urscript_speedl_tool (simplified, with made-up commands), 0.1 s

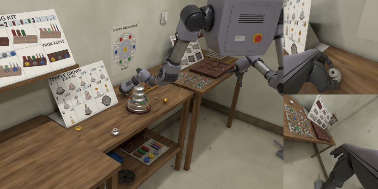R 687 700 1661, 34 92 20, 10 -25 96, 96, tips 15 -12 123, 26 105 124, 5 106 125, -16 106 122, -40 102 103. L -73 859 1729, -6 87 50, 96 -8 25, 23, tips 15 -20 124, 23 -73 125, 5 -44 74, -11 -40 66, -27 -38 60. Base. Camera 888, 2 45 89, 100 -5 0

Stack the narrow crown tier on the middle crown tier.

right: speedl(in_tool([0.000, 0.000, 0.000, 0.00, 0.00, 0.00]), a=5)
right: rq_move(0)
right: set_thumb([0.000, 0.000, 0.000])
right: set_index([0.000, 0.000, 0.000])
right: set_middle([0.000, 0.000, 0.000])
right: set_ring([0.000, 0.000, 0.000])
right: set_little([0.000, 0.000, 0.000])
left: speedl(in_tool([0.000, 0.000, 0.000, 0.00, 0.00, 0.00]), a=5)
left: rq_move(207)
left: set_thumb([0.000, -0.020, 0.000])
left: set_index([-0.001, 0.011, 0.000])
left: set_middle([0.000, 0.000, 0.000])
left: set_ring([0.000, 0.000, 0.000])
left: set_little([0.000, 0.000, 0.000])
set_base([0.000, 0.000, 0.00])
